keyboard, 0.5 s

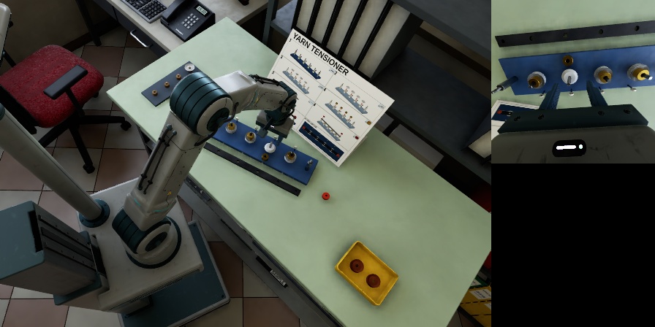R 157 948 584, 0 100 0, -88 0 47, 52. Base. Camera 1040, 7 89 45, 100 -7 0

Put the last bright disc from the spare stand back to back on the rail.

> a70 r4 w83
